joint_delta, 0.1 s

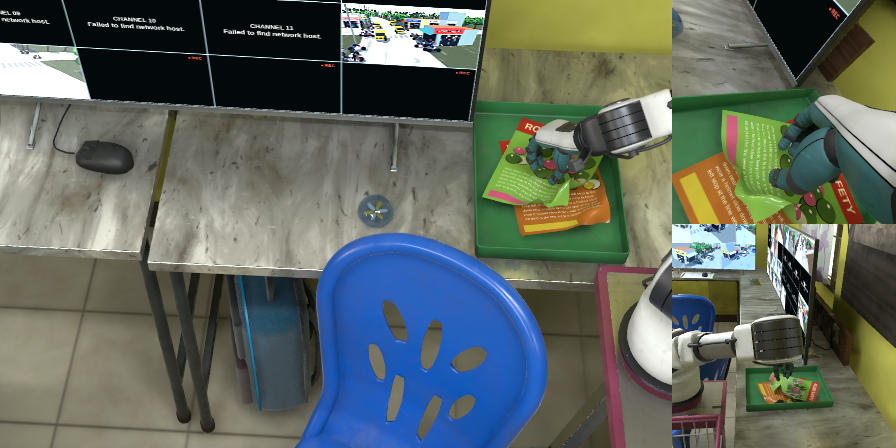R joints -43 -66 -103 146 54 -49 -100, 429 -477 62, -2 3 -100, 63 -78 -4, 27, tips 16 34 125, 21 76 126, 4 77 126, -9 33 67. Camera 727 697 1490, 4 -59 -81, -100 -6 0

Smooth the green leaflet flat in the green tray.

R491485488500478474530501t499499501i500500500m500500500
